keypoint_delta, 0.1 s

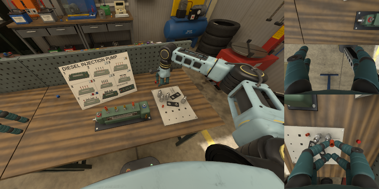R 129 456 458, 0 100 0, -27 0 96, 8, tips 18 -11 131, 19 13 131, -19 6 129, -19 -9 129. L -445 291 93, 0 100 0, 98 0 22, 112, tips 19 66 131, 19 -66 131, -19 -66 131, -19 66 131. Base. Head -13 52. Camera 597, 0 78 62, 100 0 0

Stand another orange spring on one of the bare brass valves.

R446482464498500507500500490t500504498i500492497m500499500r500500500 L500500500500500500500500500 B500500500
